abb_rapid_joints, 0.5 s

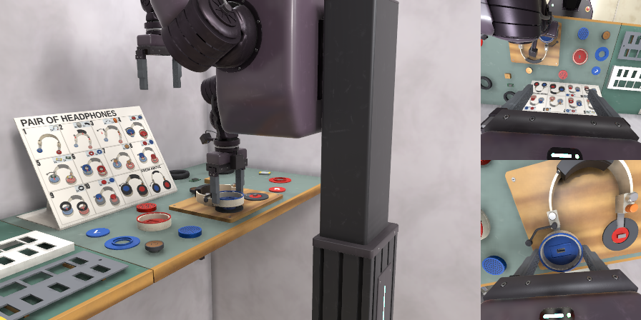R joints 92 39 -117 132 -69 -16 7, 292 -138 48, 0 -1 -100, -12 -99 1, 82. L joints 147 -3 -124 91 -50 56 -172, 440 -57 342, 0 0 -100, 0 100 0, 110. Torso joints 785. Base. Camera -394 804 375, 55 -81 -20, -83 -56 -1
T_ROB_R: MoveAbsJ [91.9,39.1,-117.3,131.8,-69.5,-16.2,6.5], vmax, fine, tool0;
T_ROB_R: g_MoveTo 82.3;
T_ROB_L: MoveAbsJ [147.1,-3.4,-123.5,91.4,-49.8,56.1,-172.0], vmax, fine, tool0;
T_ROB_L: g_MoveTo 110.0;
Set_torso [784.8];
Set_base [0.0,0.0,0.0];

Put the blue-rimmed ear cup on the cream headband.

T_ROB_R: MoveAbsJ [90.5,38.9,-118.1,130.7,-68.5,-17.7,5.5], vmax, fine, tool0;
T_ROB_R: g_MoveTo 72.4;
Set_base [0.1,0.0,0.0];
